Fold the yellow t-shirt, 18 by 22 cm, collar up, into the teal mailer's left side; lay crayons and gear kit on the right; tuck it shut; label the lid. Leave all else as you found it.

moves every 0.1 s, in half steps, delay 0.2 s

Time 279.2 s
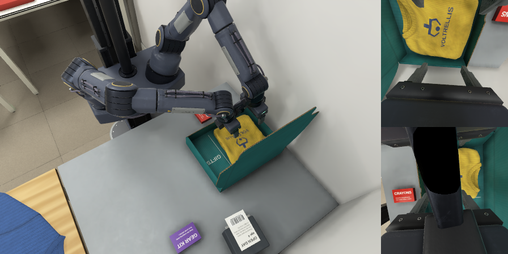C560 R538715374526595517553501415078e445645358 L563715390521597514447500585085e509611429

hold
B504500500
B516500499
B530500498
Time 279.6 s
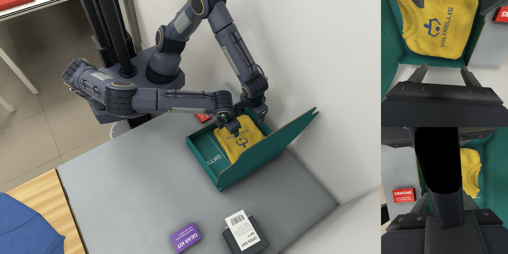C560 R538715374526595517553500415078e445645358 L563715390521597514447500585085e509611429

B537500498
B532500499
B519500499
R494494509498500500500 L493494507498500498500
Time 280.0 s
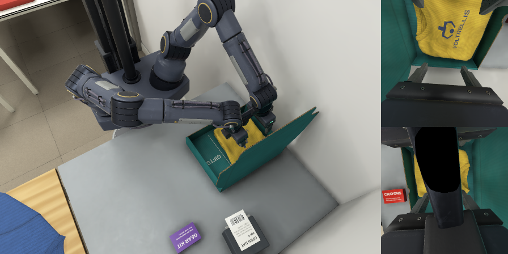C560 R544716362526595517553501415078e451645349 L570715378521597514447499585085e515611419

R495494507
hold
L502500498
hold
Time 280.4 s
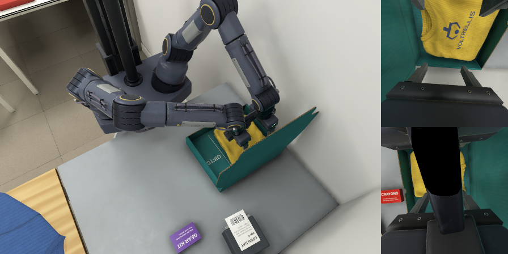C560 R545715361526595516553500415078e453644345 L571715376522597513447500585085e517610415

hold
hold
R488514490497500504493 L498518502500500502500
R478532476495500507485 L499538504497500504496
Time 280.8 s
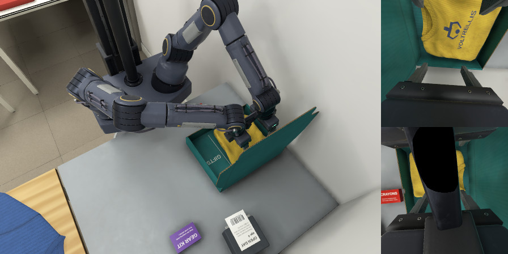C560 R546715360526595516552500415078e453645345 L571715376522597514447500585085e517611415

R477540471494500509500 L501544504497500504500
R476538473495500507477 L499542504497500504493
R474538473495500507500 L497544504497500504500
R475538471494500509479 L499544506497500504497
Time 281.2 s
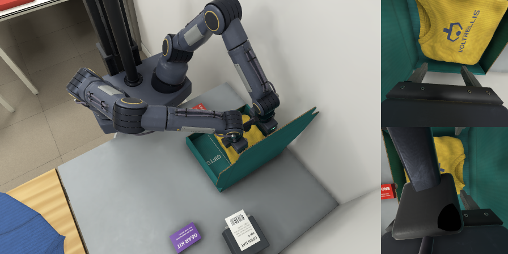C560 R542722356521597513553500415074e453647344 L572723377520597512447500585080e520613413

R474538473494500509500 L499544506497500504500
R476538475495500507500 L499542504497500504500
R483534481497500506500 L500536502
R492530490 L500524500
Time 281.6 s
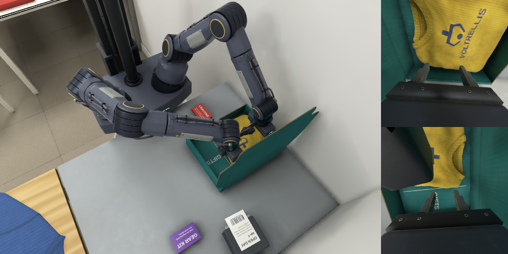C560 R537731349515598509552500415046e453649342 L572733378517598511447500585075e524617410

R497528495498500502500 L498520502
R497528495 L498520502
R497528495 L498520502
R495528495 L498518500
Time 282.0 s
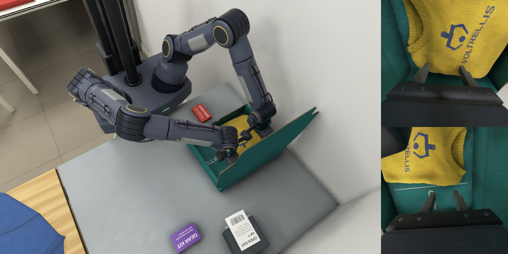C560 R536738347512599508553500415046e454653342 L572739378516598510447500585075e526621408

R496522497 L498514502
R498510500500500500500 L500508502
R498508502 L498506502
R498508502 L498504500
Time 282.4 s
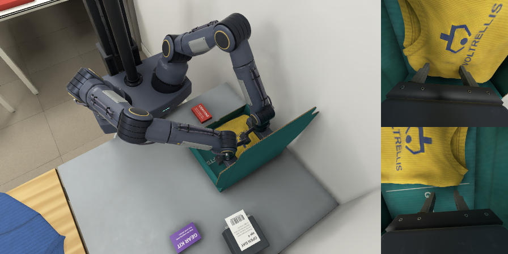C560 R535743346512599507553500415046e455656341 L572743378516598510447500585075e528624406

R498510502 L498504500
R498508500 L498504500
R498504500 L498504500
hold
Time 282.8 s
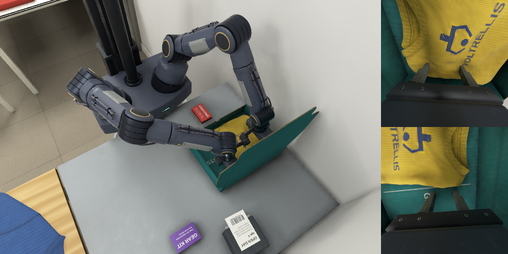C560 R535746346512599508553500415046e456657341 L572744378516598511447500585075e528624405

hold
R504498503 L498502500498500500500
R509498506
R511498508 L498500502498500500497
R511500506 L498500502498500500509
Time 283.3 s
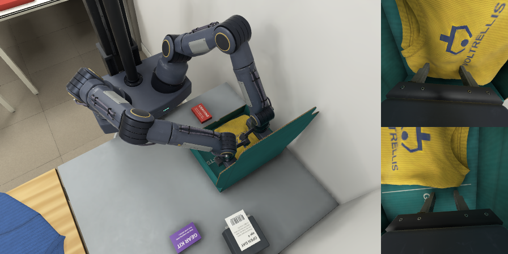C560 R536746346512599507553500415046e456658342 L572744378516598511447499585075e528625405

R511500506 L498502500500500500490
R511498508 L498502500500500500510
R509496508
R509498508
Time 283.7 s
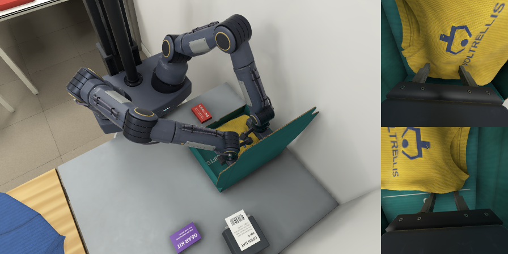C560 R539746347512599508553500415046e458659343 L572744378516598510447499585074e528625405

R509500508
R511498508 L500500500498500498509
R511496508
R508498510 L497502504
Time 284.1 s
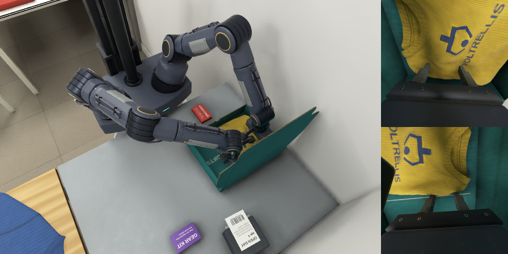C560 R541746349512599508553500415046e460660345 L572744377516598510448500585079e528625405

R509498508
R509498508 L498500502500500500497
R509500508 L500500500500500500490
R509498508
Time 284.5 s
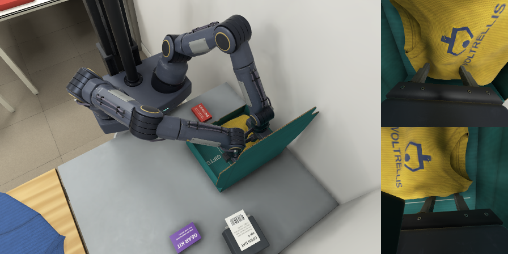C560 R543746351512599507553500415046e462662347 L572745378516598510447500585075e528625405

R505498505 L498500500498500498509
hold
hold
hold
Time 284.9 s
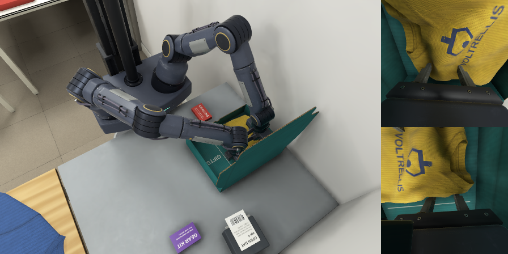C560 R546746352512599507553500415046e464663349 L572744378516598511447499585065e528625405

hold
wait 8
R492496497
R487496494e490502486
R483496491
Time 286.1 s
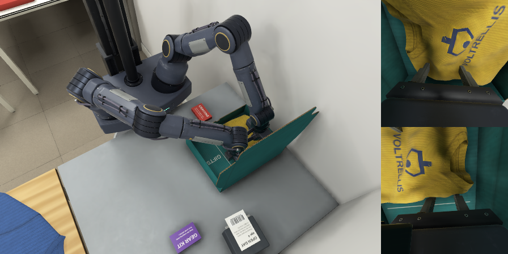C560 R546746352512599507553500415046e464663349 L572744378516598510448500585074e528625405

R483496491
R483496491
R483494493500500500503
R485478495
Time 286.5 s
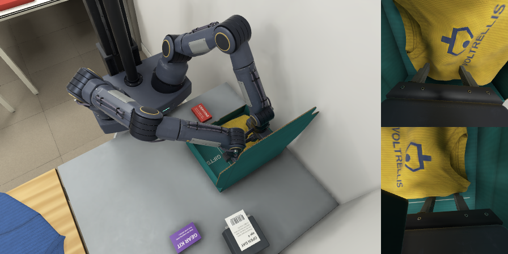C560 R543746350512599507553500415046e461662346 L572744377516598510448500585074e528625405

R484460499503500496504
R484452501
R483450503503500496506
R485450514503500496500
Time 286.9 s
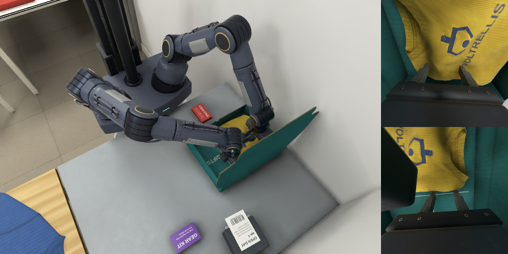C560 R540741349513599508553500415048e458657344 L572744378516598510448500585074e528625405

R484448522503500494503
R485448526503500494500
R485448526503500494503
R485450526503498494500
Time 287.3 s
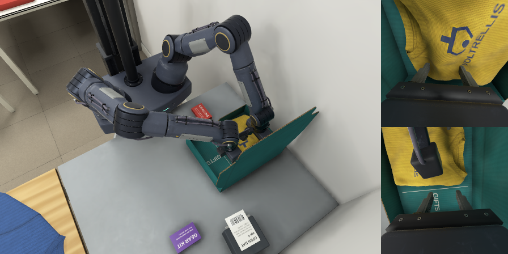C560 R537731352516598510553500415057e452649342 L572744378516598510448500585074e528625405

R486454524503500494500
R489472514
R495490505502500500500
hold
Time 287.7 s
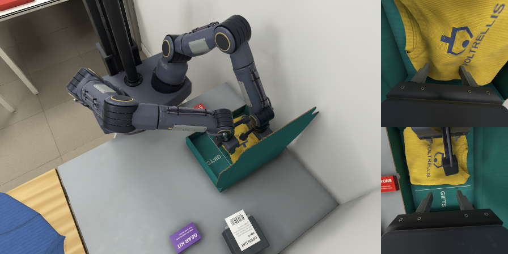C560 R534720357521597512553499415060e447641342 L572744378516598510448500585074e528625405

hold
R497518495500500502510
R498540487497500504519e512528492
R499550484
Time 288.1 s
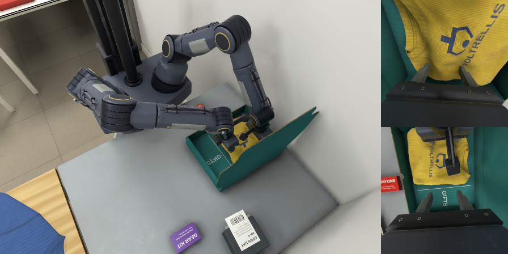C560 R534719357520597513553500415060e447640342 L572744377516598510448500585074e528625405

R499550486497500504528
R497546485497500504500
R499548486497500504500
R500544490498500502500
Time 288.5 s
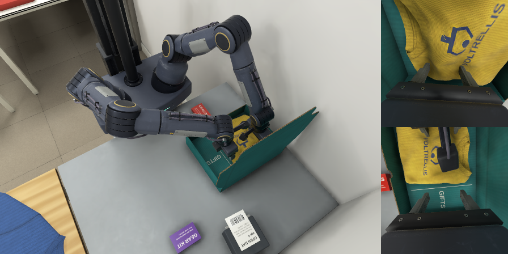C560 R534729354518598511553500415085e449646340 L572744377516598510448500585074e528625405

R499540494498500502500
R498538498498500502500
R500536498
R504526501
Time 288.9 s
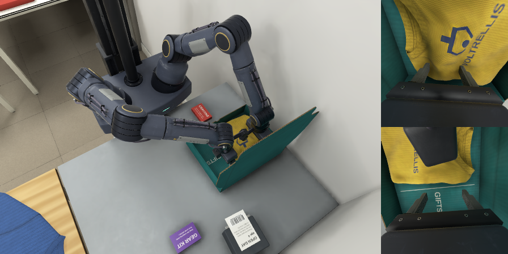C560 R534739352515598510553500415088e452651340 L572744377516598510448500585074e528625405

R506512503
R505508507
R505508505
R509504506
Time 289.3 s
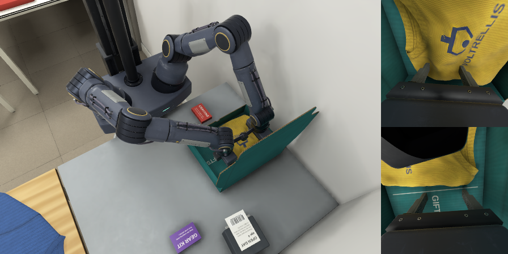C560 R535745352515598509553500415088e454655341 L572744377516598510448500585074e528625405

R511500508
R512498510
R512498510
R512498510
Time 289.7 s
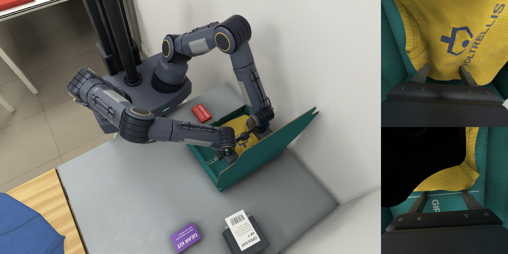C560 R537746353515598509553500415088e456657342 L572744377516598510448500585074e528625405

R510498510
R513498508
R513498508
R512498510
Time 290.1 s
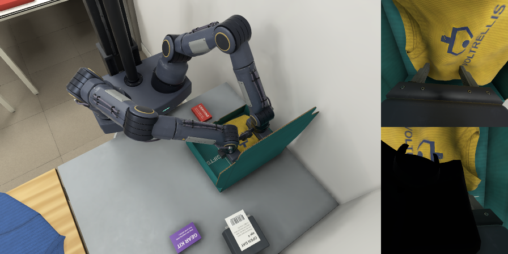C560 R540746355515598509553500415088e459658345 L572744377516598510448500585074e528625405

R510498510
R510498510
R510498510
R512498510
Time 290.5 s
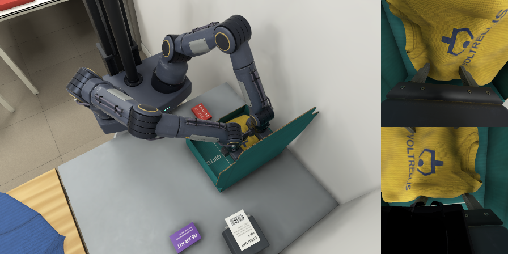C560 R543746357515598509553500415088e461659347 L572744378516598510448500585074e528625405

R513498508
hold
hold
hold
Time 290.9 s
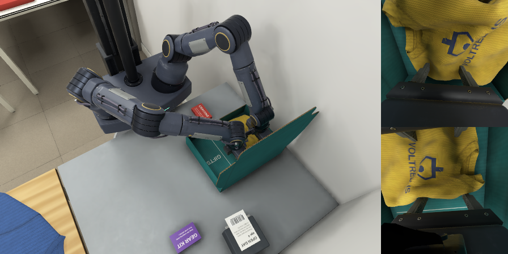C560 R546746359515598509553500415088e464661349 L572744378516598510448500585074e528625405

hold
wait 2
R489498496
R481498491
R476496486
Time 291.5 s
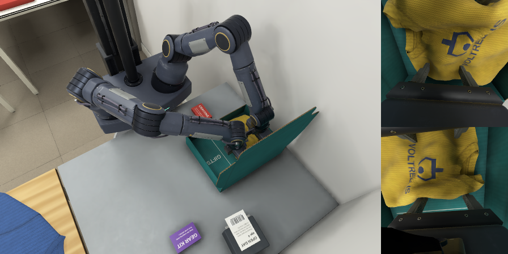C560 R546746359515598509553500415088e464661350 L572744378516598510448500585074e528625405

R476496486e483498479
R478496488
R478494488
R481476493
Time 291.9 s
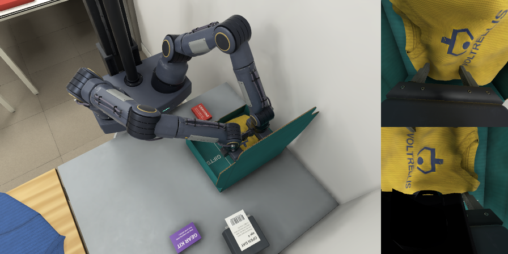C560 R542746356515598509553500415088e460659346 L572744378516598510448500585074e528625405

R483460495
R484450497500500498500
R484450499502500498500
R486448510502500498500
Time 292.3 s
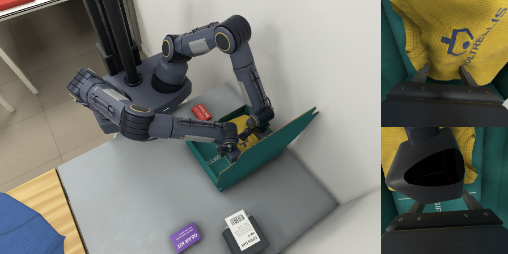C560 R538740354516598509553500415088e457655343 L572744378516598510448500585074e528625405

R488446520503500496497
R490444525503500496500
R490446525503500496500
R489444527503500496500
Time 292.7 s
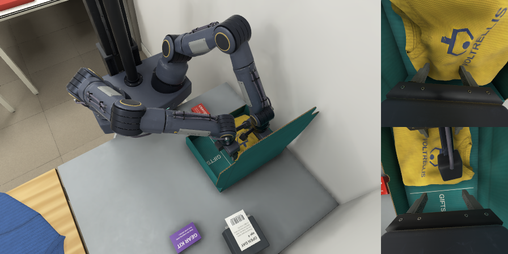C560 R535729357518598511553500415088e452647342 L572744378516598510448500585074e528625405

R490450523503500496500
R494470513
R497490506
R498498502
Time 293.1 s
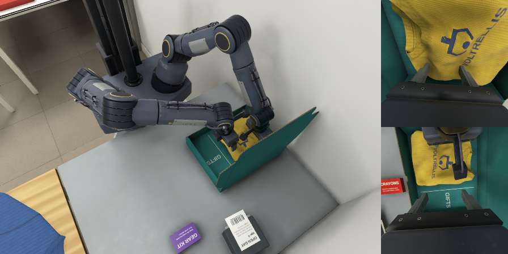C560 R534718362521597512552500415085e448639343 L572744378516598510448500585074e528625405

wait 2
L498498502
L498494502
L496494501
L494496499
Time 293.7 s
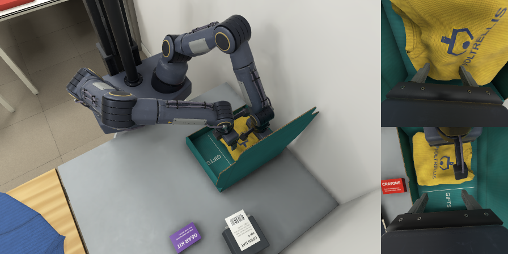C560 R534718362520597513552500415085e447639343 L572744378516598510447500585074e528625405

L494498497
L494498497
L495498495
L493498495
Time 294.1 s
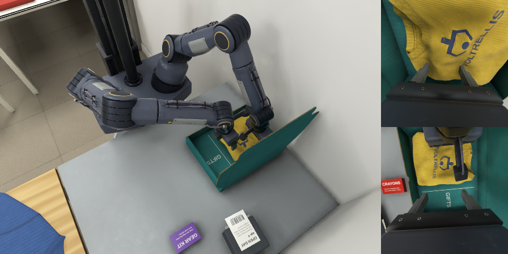C560 R534718362520597513552500415085e447639343 L572744377516598510448500585074e527624405

L492498497
L494498499
L496498499
hold
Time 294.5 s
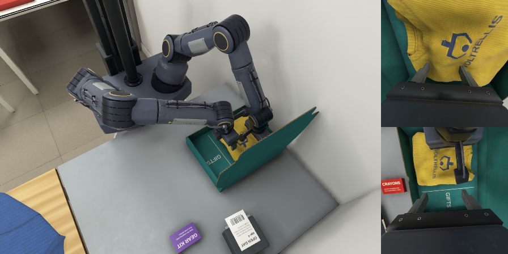C560 R534718362520597513552500415085e447639343 L571744376516598510447500585074e527624405

hold
L498498500
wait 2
R470498474e472498477 L498490502
R442496449e444492460 L498482502
R428494436 L496478499
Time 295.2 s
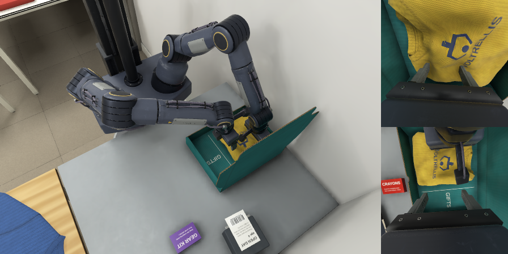C560 R533718362520597513553500415085e447639343 L571743376516598510447500585074e527624405

R429496441500498500503 L498478500
R433496441 L500478502
R432496439500500500500 L498478500
R432496439 L498480502
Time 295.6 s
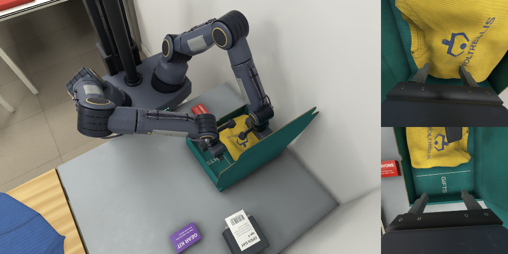C560 R519717348520597513553500415085e434636336 L571739376517598510447500585074e526622406

R434496439 L498478502500498500500
R444498437 L493468507500496500500e484484509
R455500433 L488458510500496500503
R460502430 L485452514500496498500
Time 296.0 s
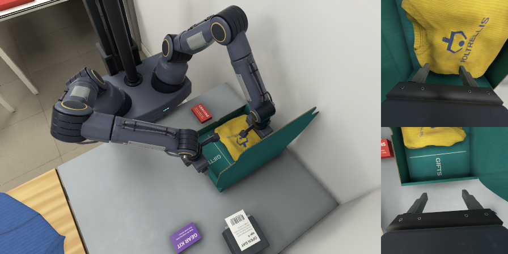C560 R505716334521597513553500415088e420633331 L570735376516598510447500585074e525619409

R462502430498500502500 L485452514500494498500
R462502430e475518483 L485452514502494500500
R462502430e475520483 L485454514502494500500
R461502432e478518486 L485454514500494498500
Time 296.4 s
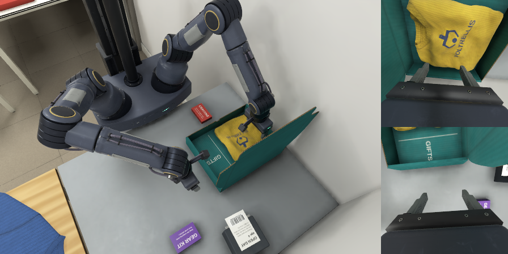C560 R496717319520597512553500415088e412635328 L567725379517598511444501583077e520613413

R464502439e482516489 L486456512500494498500
R478500464e491512492 L490472508
R492500486e499508496
R500498500
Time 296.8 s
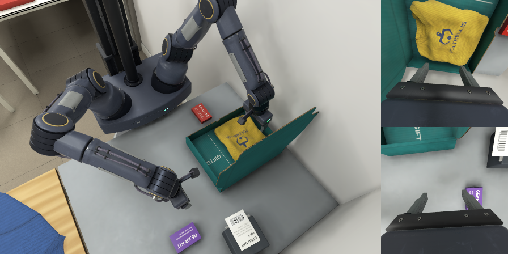C560 R489718305520597512553500415088e407639325 L565715381517598512440501580077e516608419

hold
hold
R500498502500500502500
hold
L500500500
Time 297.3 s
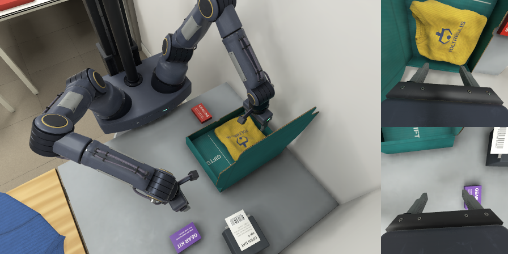C560 R488718304520597512553500415088e406639324 L564715381517598513440500580077e515607420

hold
hold
L500498502
hold
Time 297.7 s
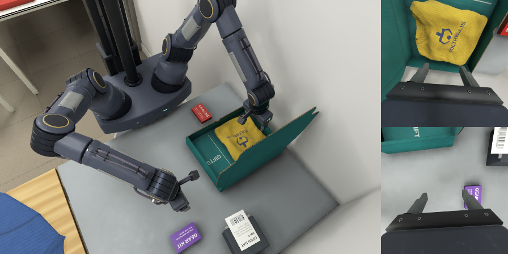C560 R488718304519597512553500415088e407639324 L565715381517598513440500580077e515608420

R499500496 L493498507500492500500
R497500483 L477496516500480500500
R497502473 L465494524502472498500
R495502471 L465494526502470498500
R495504471 L465496526502470498500
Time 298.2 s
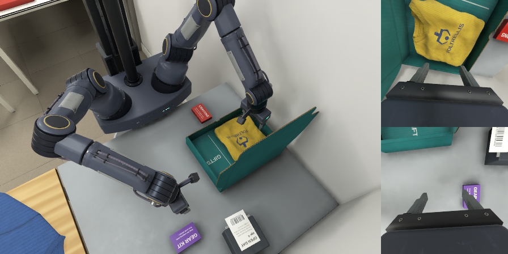C560 R488718302519597512553500415088e407640324 L562715383516598514433500574077e514607421

R497502471498500500500 L465496526502470498500
R497502471 L463494524502470498503
R497502471 L463494524502468500500
R497502471500500502500 L465496524502470500500
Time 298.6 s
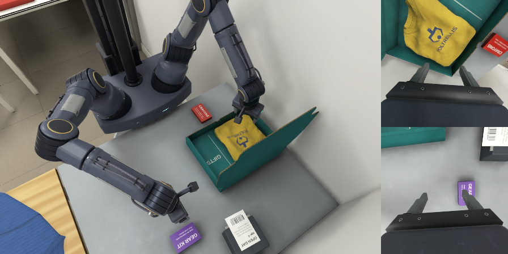C560 R488719295519597512553500415088e408643323 L554714389513597519417500556077e510604422

R497502471 L465496526502470498500
R497502471 L463496526502470498500
R497502473 L465494524502470498500e481492503
R498504475498500500500 L464498522502470500500e482494501
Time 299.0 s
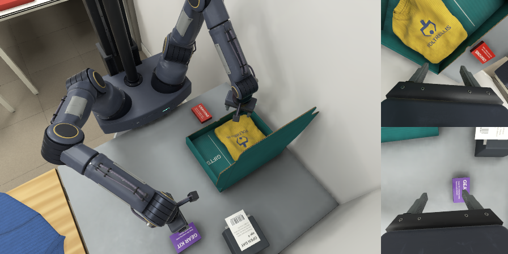C560 R487719288518598512553501415088e411646321 L546713394509597523407500536080e506602425

R500504478 L460506521502470500500
R501506482 L460512521504470501500
R502508486 L460512521504472501500
R504508489 L459512523504470501500
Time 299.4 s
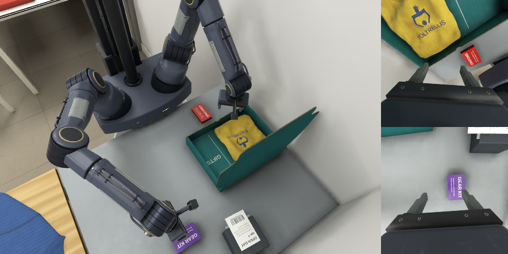C560 R487720283518598511553500415088e413650321 L538714398504596526401500514080e503601426

R504508491 L460512521502470500500
R504510491 L460512519502472500500
R504508489 L458512521504472501500
R506508489 L458512521504472503500
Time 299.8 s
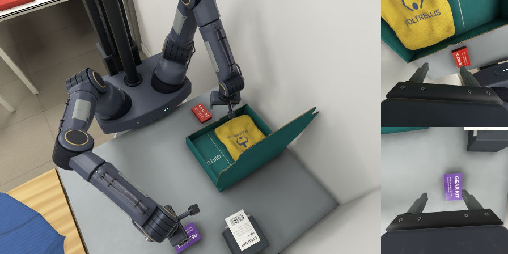C560 R488723280518598511553500415088e415653320 L529717403497596529400500491080e500600425

R504510489 L458512521504470503500
R504510489 L460510519504470501500
R504510491 L460512519502470500500
R504508491 L460512519502472500500
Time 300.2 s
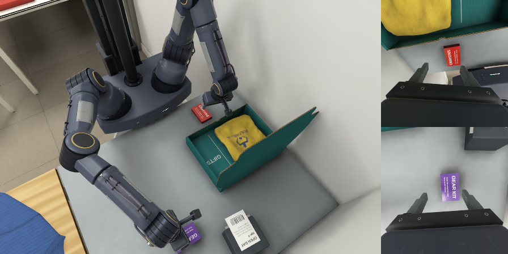C560 R489725277518598511553500415088e419656320 L520720407490595530405499469080e499600425

R504508489 L458512521504470501500
R503506492 L467508516502476500500
R500502498 L484504507
L495500503
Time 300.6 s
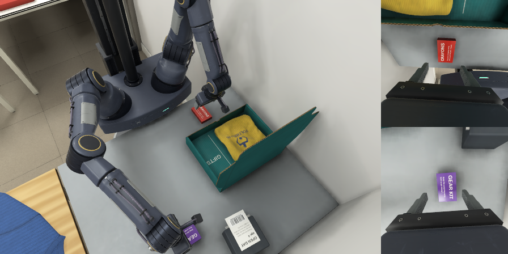C560 R490727274518598511553500415088e422659320 L512722410483594529414500449080e497600425

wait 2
R500498502
R500500502 L500502502
R502510500 L499518504
R504522501500502500500 L497536506e504518454
